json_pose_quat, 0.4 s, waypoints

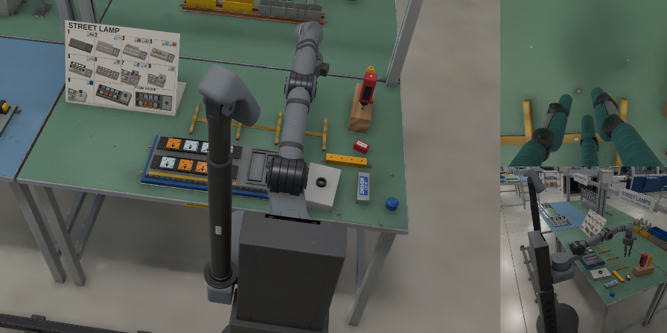R 746 -10 84, 7 -9 -99, 69 -72 11, 30. Base. Camera -782 36 1453, 65 6 -76, 14 -99 3
{"arm": {"position": [0.746, -0.010, 0.084], "rotation": [0.054, 0.927, 0.371, 0.017], "gripper": 0.030}, "base": [0.000, 0.000, 0.000]}

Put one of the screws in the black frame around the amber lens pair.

{"arm": {"position": [0.748, -0.010, 0.037], "rotation": [0.054, 0.927, 0.372, 0.021]}}
